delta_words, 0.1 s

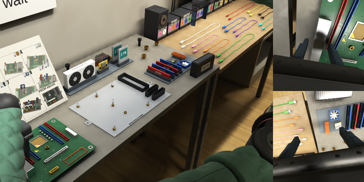R 336 590 1492, 0 100 0, -60 0 -80, 110. L -357 766 696, 0 100 -1, 64 0 77, 54. Camera 823, 2 57 82, 100 -3 0

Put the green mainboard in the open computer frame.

R right 0 tipaway 0 L down 9 near 1 tipaway 0
